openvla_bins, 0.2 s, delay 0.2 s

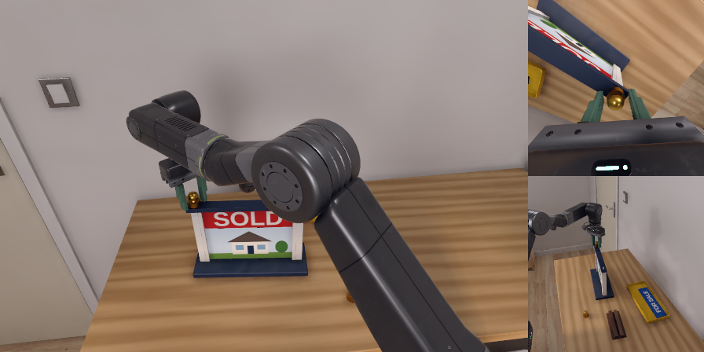R -169 58 778, 3 84 55, -77 37 -53, 41. Camera 682, -3 -84 -54

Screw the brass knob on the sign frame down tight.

128 127 127 126 58 81 95
